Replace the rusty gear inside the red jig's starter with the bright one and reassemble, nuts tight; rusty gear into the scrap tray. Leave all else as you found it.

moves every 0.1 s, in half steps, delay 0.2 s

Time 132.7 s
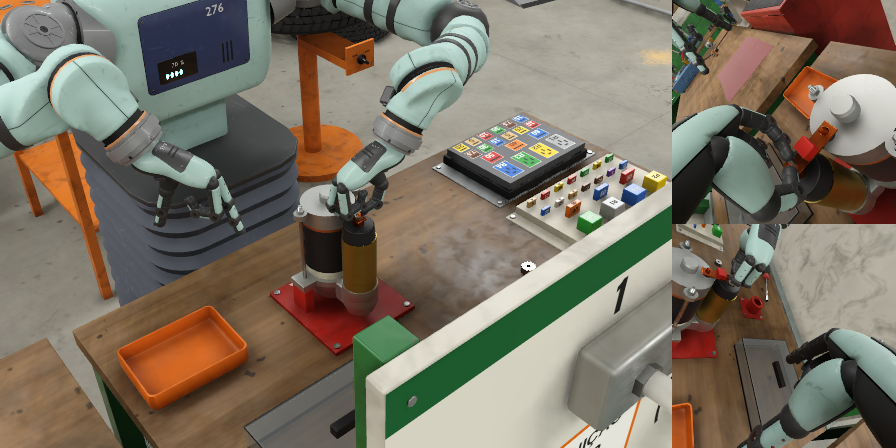C537 R458641427500600500598500481060t513489603i513588604m505537563e365621431 L504659453501600501573499568000t515471590i518453592m506464557e548626535

L502498502498448502500t500498499i501502499m500500501
L502498502498482502500t500501500i501500500
Lt500502500i501498500
Lt500502500i501497500m500500501
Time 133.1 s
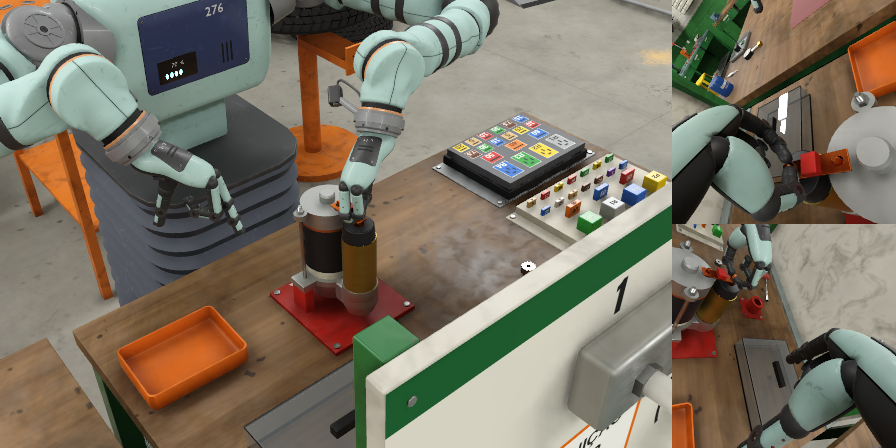C537 R458641427500600500598500481060t513489603i513588604m505537563e365621431 L504659453500600500532500595000t515471591i517454592m506464556e550623538

Lt500503500i501496500
Li499495500m500500502
Lt500501500i498496500m500500504
Lm500500504
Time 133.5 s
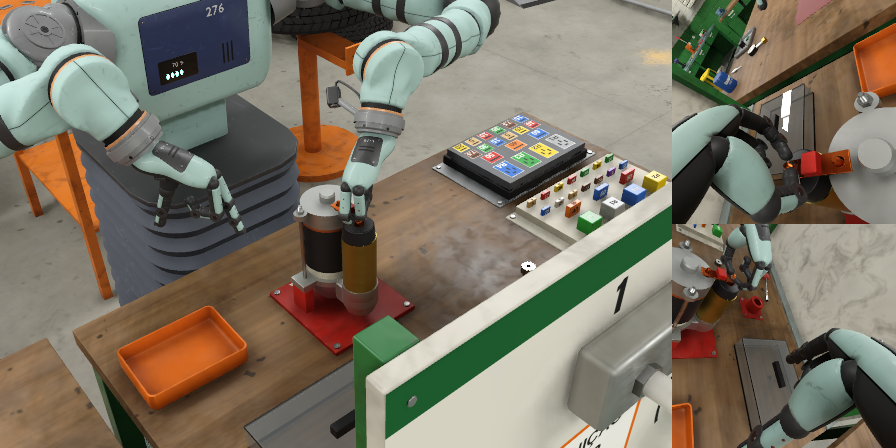C537 R458641427500600500598500481060t513489603i513588604m505537563e365621431 L504659453500600500531500595004t514474591i518450592m506464557e550623538

Li498499500m500500503
L501498504500510500500i498500499m500500502
L501498506502544500500
L501498506502578500500
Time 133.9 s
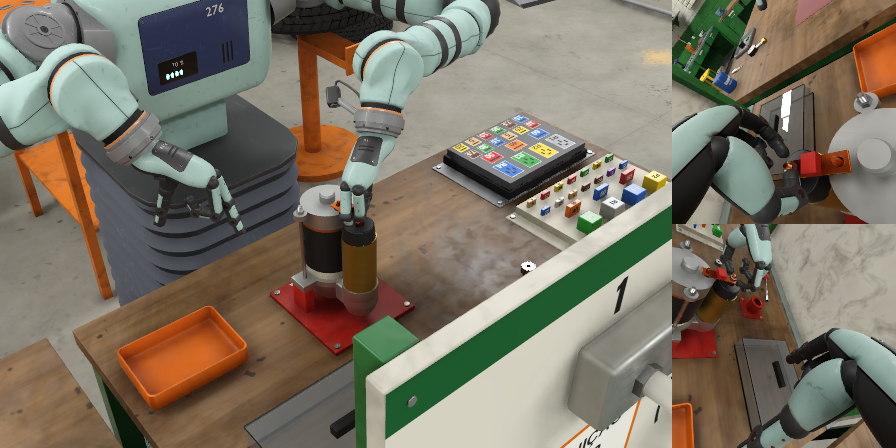C537 R458641427500600500598500481060t513489603i513588604m505537563e365621431 L504659453500600500532500595006t514474591i516447592m506464561e550623538

L502496502500594500500
L500496502498598500500
L498498502500598500500
L496498501500588500500t500497500i500503500
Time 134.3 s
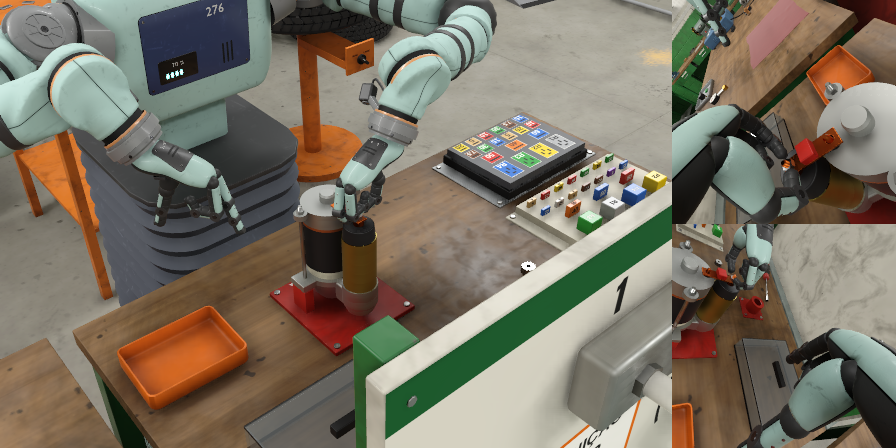C537 R458641427500600500598500480060t513489603i513588604m505537563e365621431 L505659453500600501579499562006t514474591i515447591m506464562e546627532

L495496503498552502500t500495500i500505500
L497494504498518500500
Li500505500
Lt500502500i500505500
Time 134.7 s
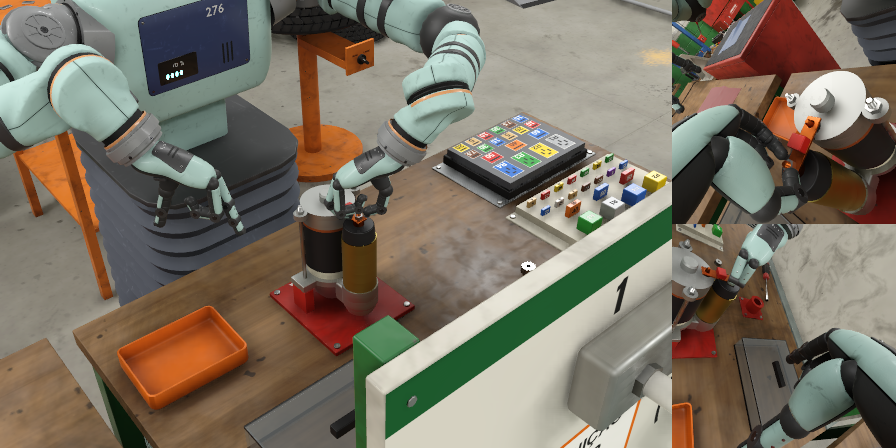C537 R458641427500600500598500481060t513489603i513588604m505537563e365621431 L504659453499600500599501516002t514471591i515450592m506464562e540626525

Lt500501500i500501500
Lt501498498i501503498
Lt501494497i501505496m500500498
Lt501493496i501507495m500500497
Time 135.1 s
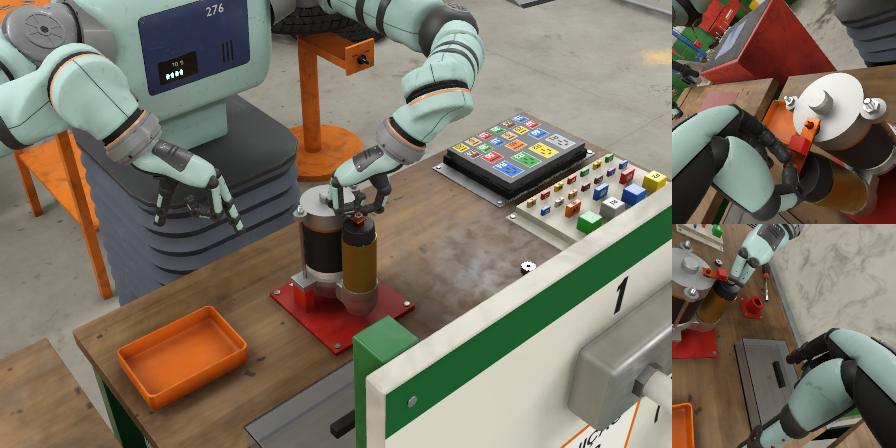C537 R458641427500600500598500481060t513489603i513588604m505537563e365621431 L504659453500600500599500515001t514472591i515453592m506464562e540626524

L501498504
L501498504500490500500t501492497i502508496m500500497
L502498502500454500500m500500497
L502498502500420500500
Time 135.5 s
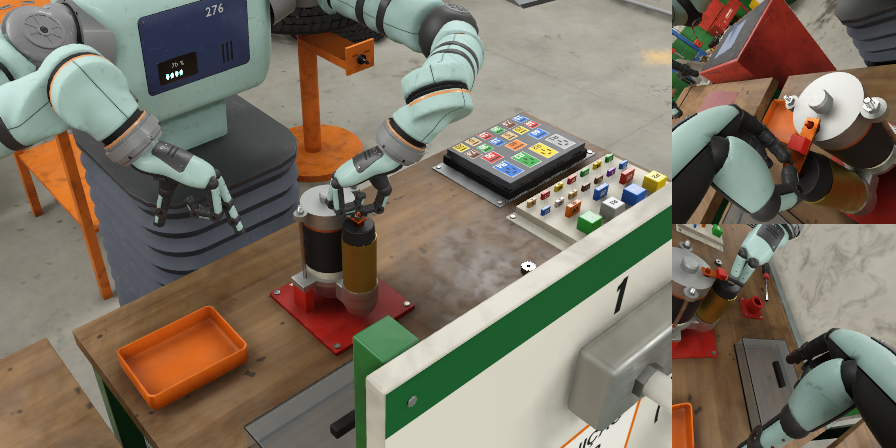C537 R458641427500600500598500481060t513489603i513588604m505537563e365621431 L504659453500600500599500516000t514471590i515452592m506464559e540626525

L501498504500406500500t501492496m500500497
L501498504500402502500e532492547
L501498504498402502500
L499498504498412502500t501495498i500506497m500500499
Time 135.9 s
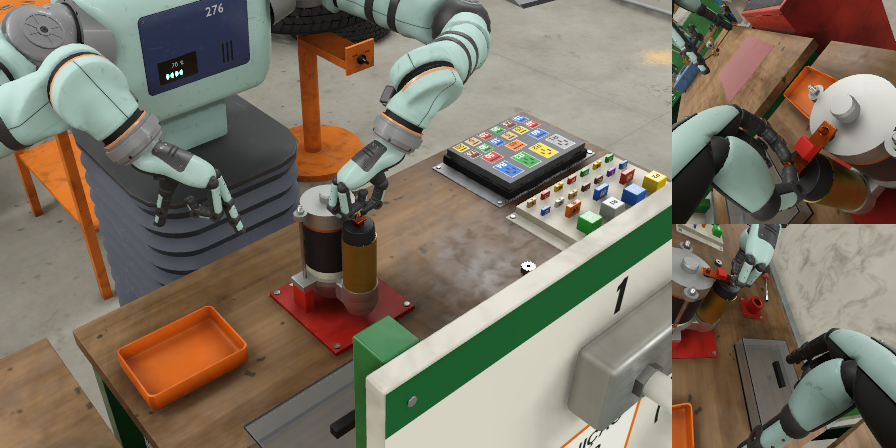C537 R458641427500600500598500481060t513489603i513588604m505537563e365621431 L504659453501600501573499568000t515470591i517453592m506464556e548625535

L499498504498448502500t500498499i500502499m500500501
Lt500501500i500499500
L500498502500498500500t500502500i500498500
Lt500503500i500497500
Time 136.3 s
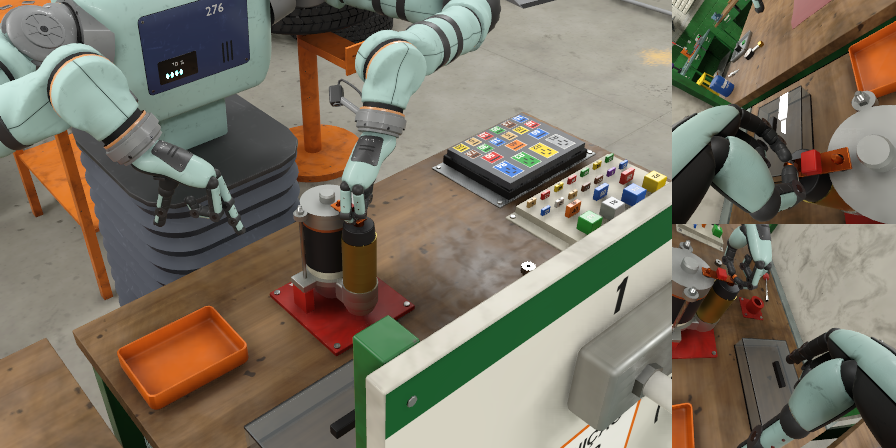C537 R458641427500600500598500481060t513489603i513588604m505537563e365621431 L504659453500600500531500595000t514470591i517452592m506464555e550621538

Lt500503500i500497500
Li499496500m500500502
Lm500500504
Li498498500m500500505
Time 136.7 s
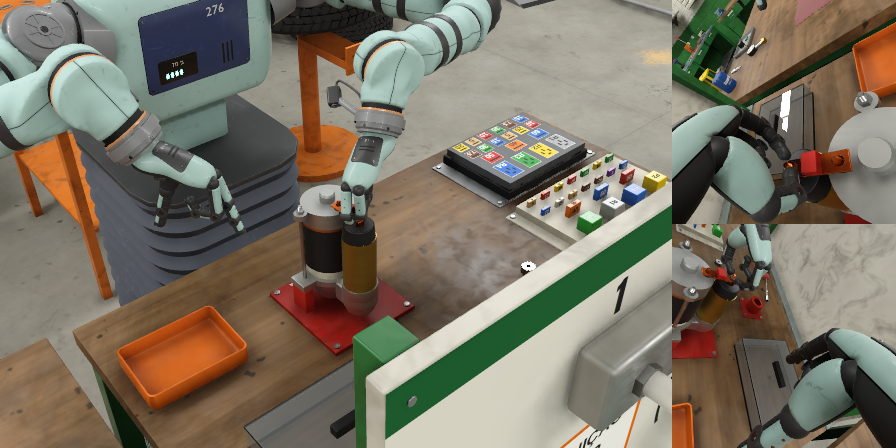C537 R458641427500600500598500481060t513489603i513588604m505537563e365621431 L504659453500600500531500595004t514473590i517450592m506464556e550621538

hold
L499498504500508500500m500500503
L499498506500544500500
L501498506500578500500
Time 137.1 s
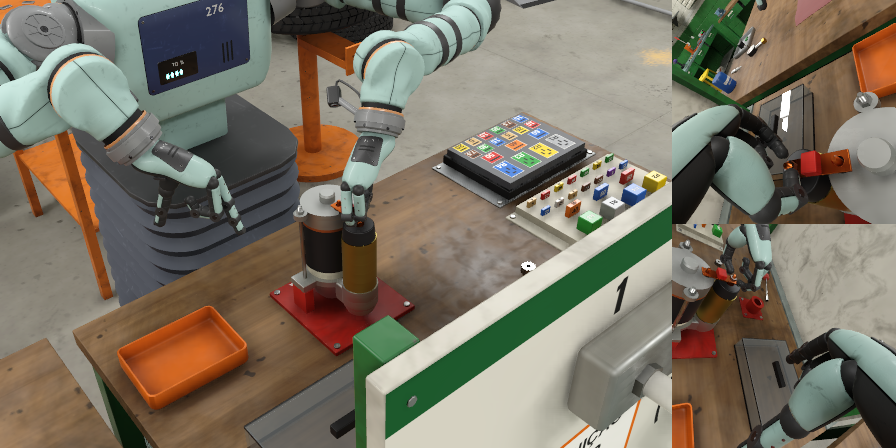C537 R458641427500600500598500481060t513489603i513588604m505537563e365621431 L504659453500600500532500595006t514474590i515447592m506464561e550621538

L502496502500592500500e477530469
L500496502500594500500
L498498502500596500500
L498498502500588500500t500497500i500504500
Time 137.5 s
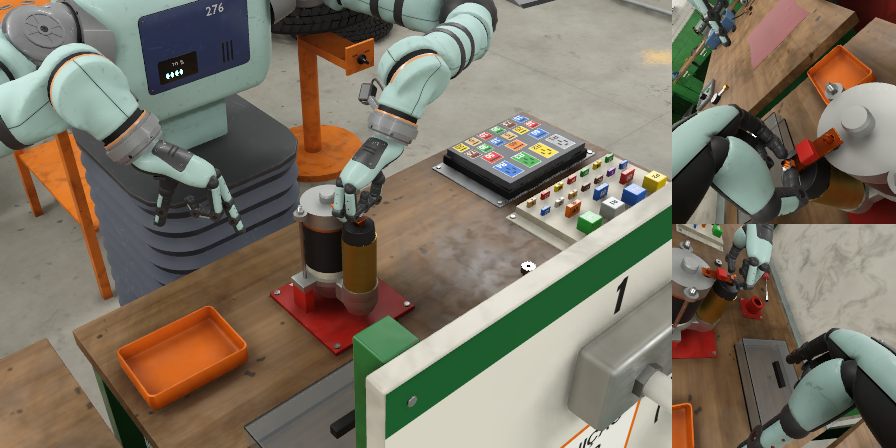C537 R458641427500600500598500480060t513489603i513588604m505537563e365621431 L505659453500600501578499563006t514474590i515447592m506464562e546626533

L496496501500554500500t500495500i500505500
L495496503498520500500i501506500
Li501506500
L501498506500500500500t500502500i501506500
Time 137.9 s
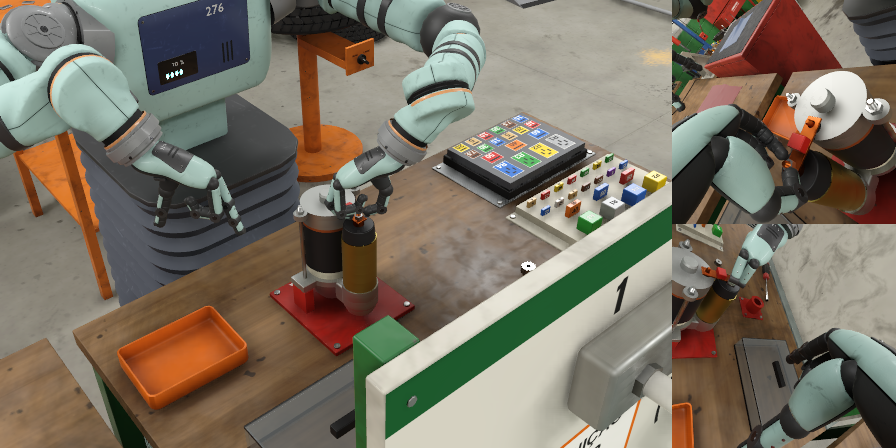C537 R458641427500600500598500481060t513489603i513588604m505537563e365621431 L504659453500600500599500516002t514471591i515450592m506464562e540626525

Lt501501499i500501499
Lt501498498i501504497m500500499
L502498502500490500500t501496498i501504496m500500498
L504498503500454500500t501494498i501506497m500500497
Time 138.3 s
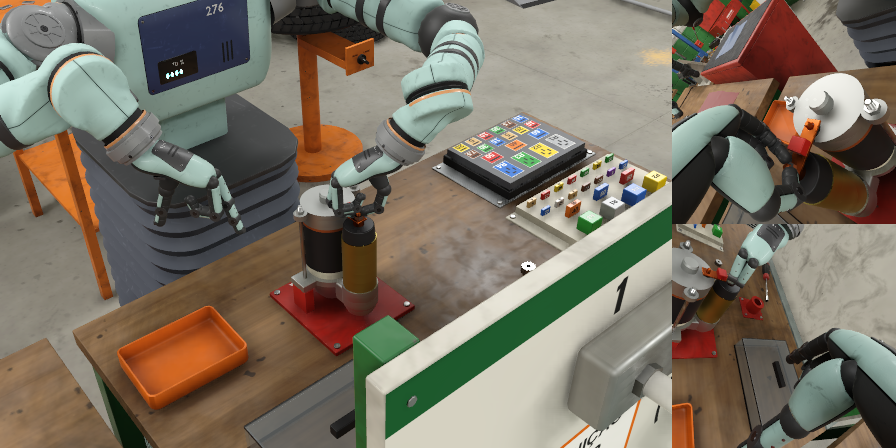C537 R457641427500600500598500480060t513489603i513588604m505537563e365621431 L504659453500600500599500515001t514472590i516454593m506464562e540626525

L504498503500420498500i501507497
L504496503500406500500t500493497i501507496m500500497
L503498505498404500500i501508496
L503498505498404500500t501492496i502509495m500500497
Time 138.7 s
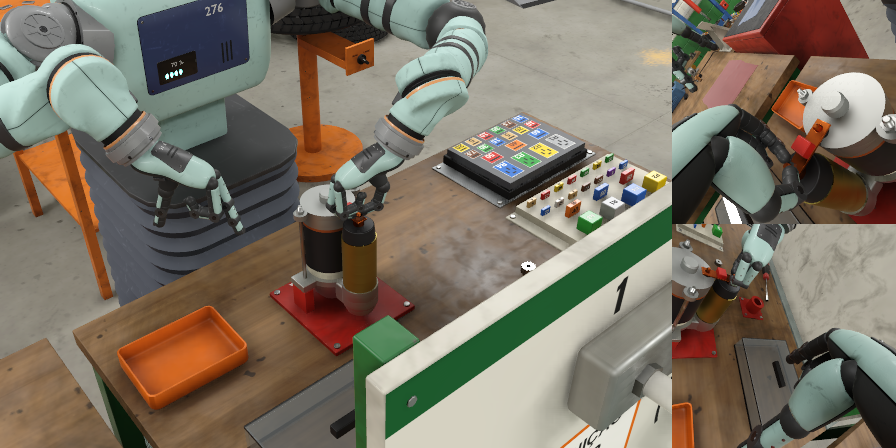C537 R458641427500600500598500481060t513489603i513588604m505537563e365621431 L504659453501600501584499554000t515471590i516453592m506464559e546626533

L504498503498412502500t500495498i501506497m500500499
L501498504498446502500t500498499i500502499m500500501
Lt500501500i497499500
Lt501502500i499498500
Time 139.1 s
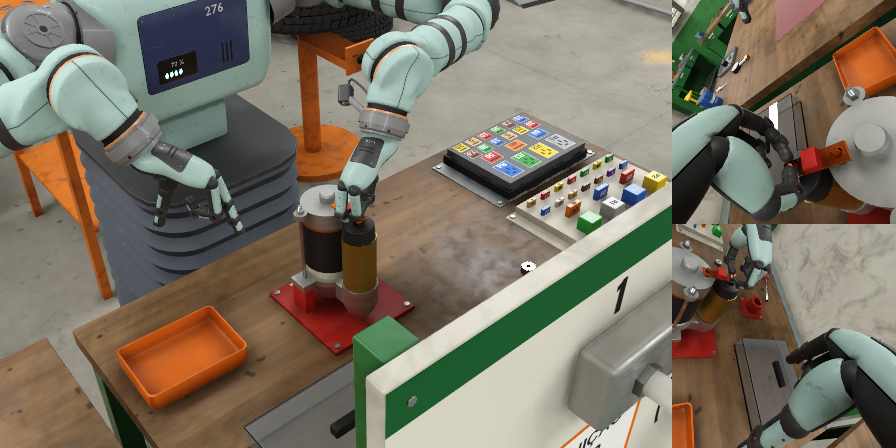C537 R458641427500600500598500481060t513489603i513588604m505537563e365621431 L504659453500600500534500594000t514471590i518454592m506464557e550619538

Lt500503500i499497500
Lt500504500i499497500
Lt500503500i500497500
Lt500501500i499496499m500500502
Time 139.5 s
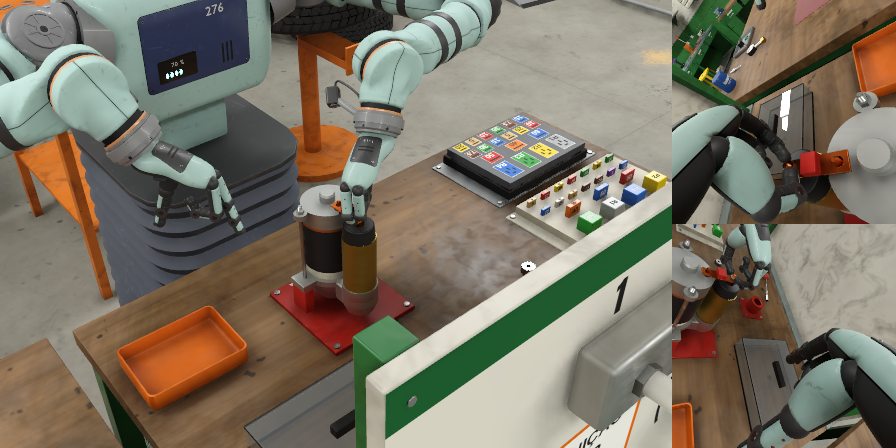C537 R458641427500600500598500481060t513489603i513588604m505537563e365621431 L504659453501600500531500595003t515473590i516451592m506464558e550619538

L500496502500508500500t500499500m500500503
L501496504500544500500
L501498506500580500500m500500502e490534488
L501498504500594500500
